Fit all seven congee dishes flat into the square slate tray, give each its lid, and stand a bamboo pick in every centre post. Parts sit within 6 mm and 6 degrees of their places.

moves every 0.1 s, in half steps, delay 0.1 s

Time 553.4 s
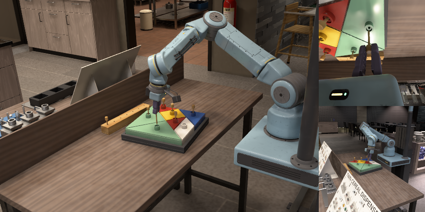C524 R488655571487599507456501410011e550583623

hold
hold
R500502500499500502500
hold
R499504502499500502500
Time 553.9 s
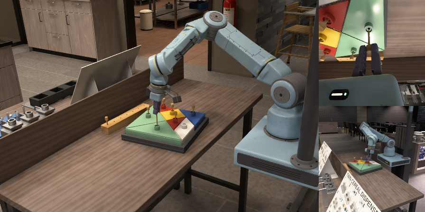C524 R488655571486599507456500410011e550582623

R500508500
R500510500
R500510500
R500512500
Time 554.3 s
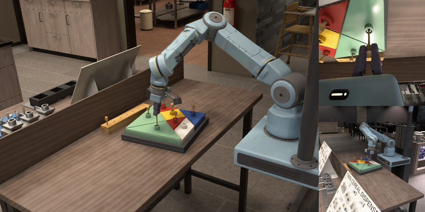C524 R488657571486599507456500410011e550583623

R500512500
R500512500
R500510500
R500510500
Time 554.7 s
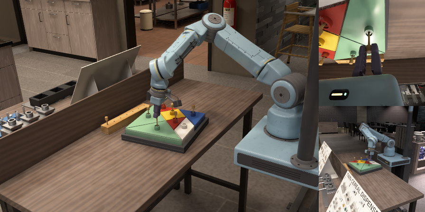C524 R488659571486599506456500410011e549585624

R500512500
R500512500
R500512500
R500510500
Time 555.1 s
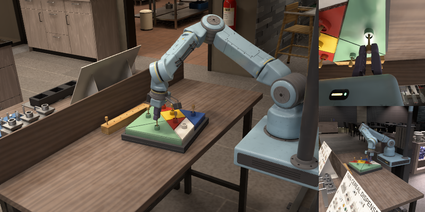C524 R488662571486599507456500410011e549586624

R500510500
R500510500e496512505
R500508500
R500506500
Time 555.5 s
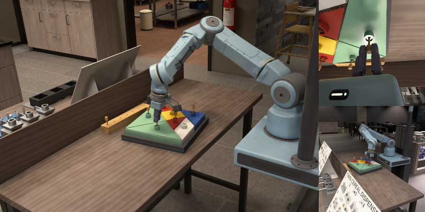C524 R488664571486599507456500410011e548588624

hold
hold
R500498500500500500539
hold
R500496500
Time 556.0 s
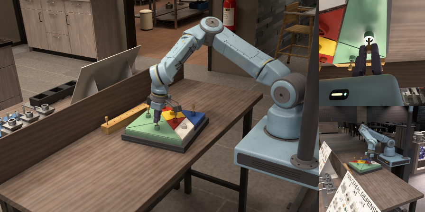C524 R488665571486599507456500410011e548588625

hold
R499496498
R499490498
R499468498
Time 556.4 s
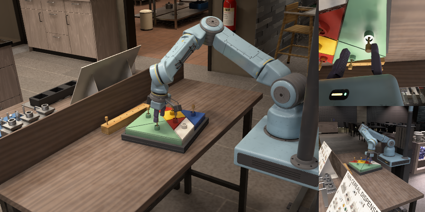C524 R488664571486599507456500410050e548588624

R491452504
R451466519e491502493
R409490534e467538493
R384510544e449558483
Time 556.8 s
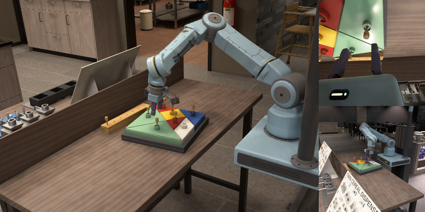C524 R484656573485599507456500410050e548585623

R384518544501500498500e443566473
R388524541
R395526539500500500500
R409522534
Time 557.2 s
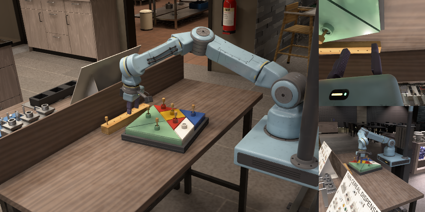C524 R459660583487599506456500410050e536599617

R421520529
R426520527
R437520524500500500500
R451520519
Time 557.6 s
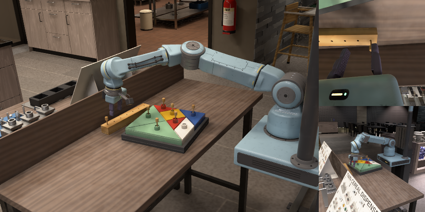C524 R441664590487599506457500410050e526610607

R470512510
hold
hold
R500500500
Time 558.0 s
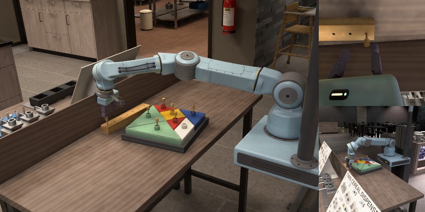C524 R434667593488599506457500410050e521616598

hold
hold
R501518504500500500460
R502534509500500500460
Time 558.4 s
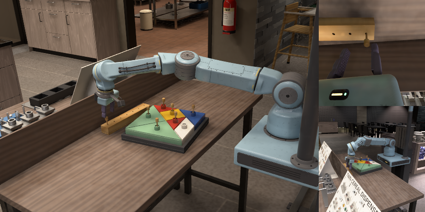C524 R434667593487599506457500410050e521616598

R502528507500500500460
R501510502500500500460
R500500500500500500469
R500498500
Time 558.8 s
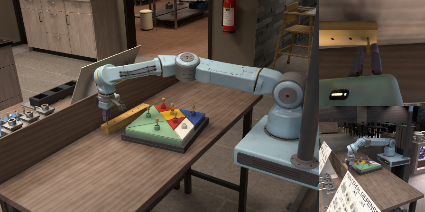C524 R434672594487599506457500410012e521619600

hold
R500494500
R500486500
R500476500
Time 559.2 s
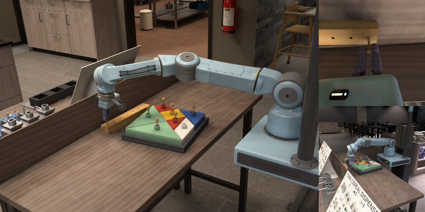C524 R434671594488599506457500410011e521618600

R500464500
R502452499
R511438497502502501500
R523430494500504500500
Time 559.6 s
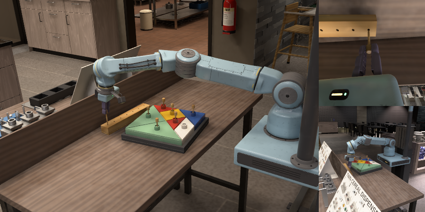C524 R435662594487599506457500410011e522614599

R542446491500506500500
R558474487500506500500e539456559
R565488485500508500500
R574490482500508500500
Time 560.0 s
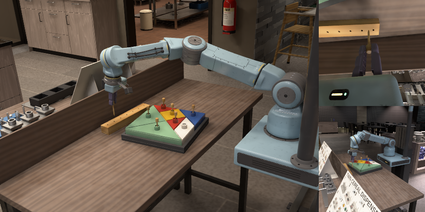C524 R445652591487599507452500412011e528603607

R587494479498510499500
R598498478499512498500
R607500474501514498500e559446542
R614502472500514500500
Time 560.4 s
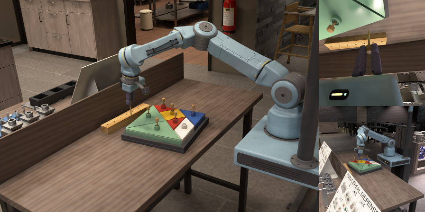C524 R464651586488599508445500416011e540592618

R618506473500514500500
R618508471500514500500
R617508469499514498500e555450510
R615508470499514498500e550456506
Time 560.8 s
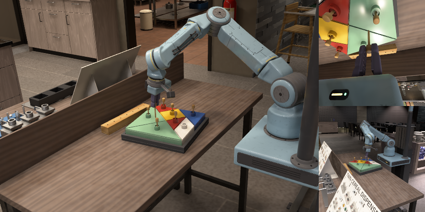C524 R490652579488599510436500423011e554578623

R605510474500512500500e546458501
R590512478500510500500
R567512484498508499500
R543510489498506499500
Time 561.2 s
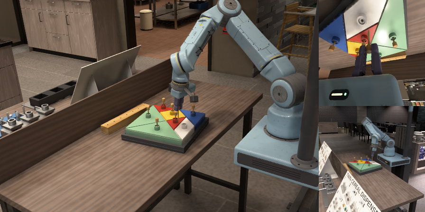C524 R511654574489599511430500429011e564569623

R521506493
hold
hold
hold
hold
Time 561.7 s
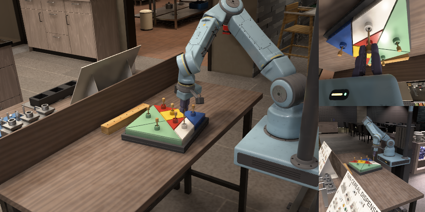C524 R515655572489599511428500430011e566567623

hold
R500502500502500501500
R500504500501500502500
R500508500
R499510502
R500512500
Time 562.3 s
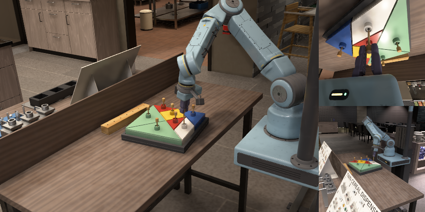C524 R515656572488599512428499430011e566567623

R500512500
R500510500
R500510500
R500512500
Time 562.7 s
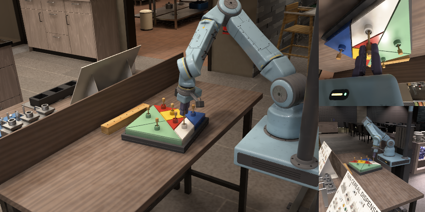C524 R515658573488599512428499430011e564568623

R500512500e492512506
R500510500
R500510500
R500512500
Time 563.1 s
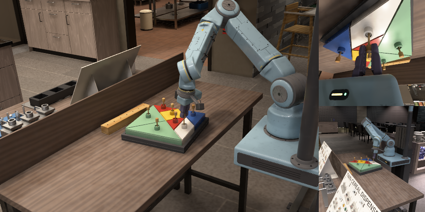C524 R515661573488599511428499430011e563570624

R500512500
R500510500
R500510500
R500508500
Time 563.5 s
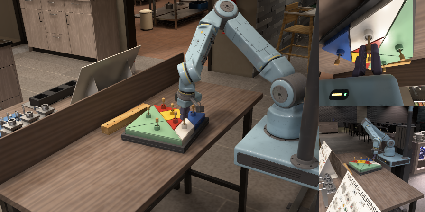C524 R515663573488599512428499430011e561572624

hold
hold
hold
R500498500500500500511
hold
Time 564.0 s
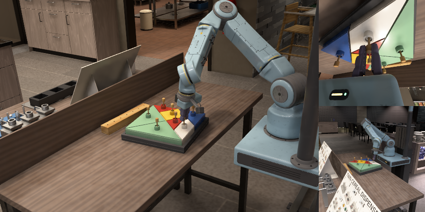C524 R515664573488599511428499430011e561572624

R498498499
R498496499
R499494498
R499492498
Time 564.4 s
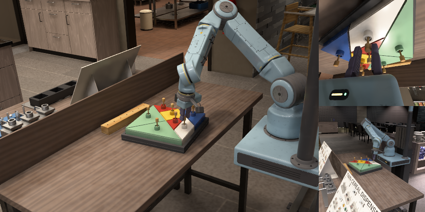C524 R515664572488599511428499430022e561572624

R500474500
R502452501e528472496
R511426499e546458492
R521412498e562446488
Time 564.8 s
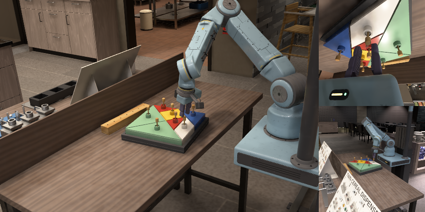C524 R515658572488599512428499430022e564568623

R539414494e570444487
R550430493e570452487
R545450494e559464490
R535468495e541478493
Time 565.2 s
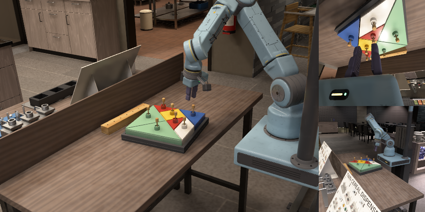C524 R522640571488599511428499430022e579557620

R517488499
hold
R500500500
hold
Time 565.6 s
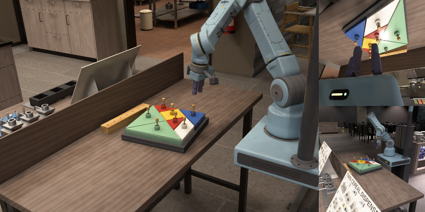C524 R527636570488599511428499430022e585554619

hold
hold
hold
hold
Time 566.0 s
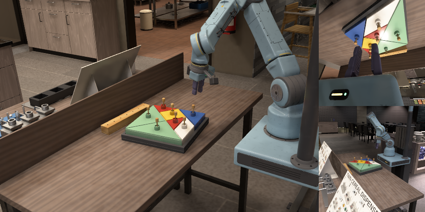C524 R527636570488599511428499430022e585554619

hold
hold
hold
hold
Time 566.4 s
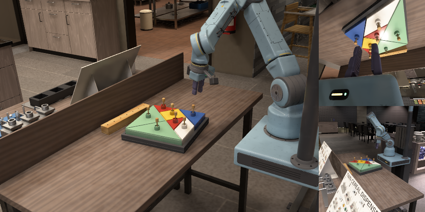C524 R527636570488599511428499430022e585554619

done
